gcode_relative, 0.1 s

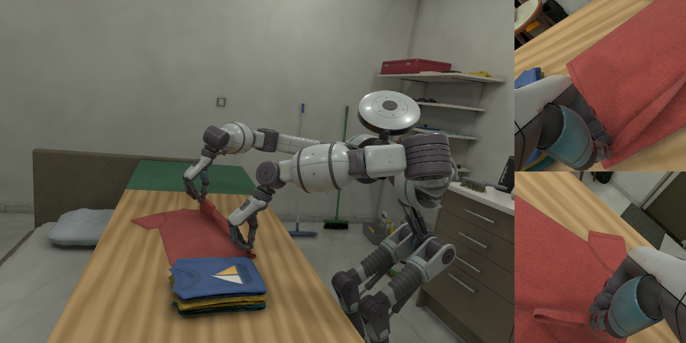R 892 -188 97, -27 0 -96, 96 0 -27, 0, tips 21 49 154, 30 65 156, 7 63 153. L 813 163 48, -27 0 -96, -96 1 27, 0, tips 22 -46 154, 29 -64 155, 7 -62 153. Base. Camera 1238 1171 551, -38 -90 -22, -92 37 11

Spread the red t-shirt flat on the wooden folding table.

T1 G91 G1 X4.6 Y0.1 Z-5.6 A0.1 B0.5 C0.0 S0.0
T2 G91 G1 X1.5 Y0.1 Z-1.3 A0.1 B0.3 C0.0 S0.0
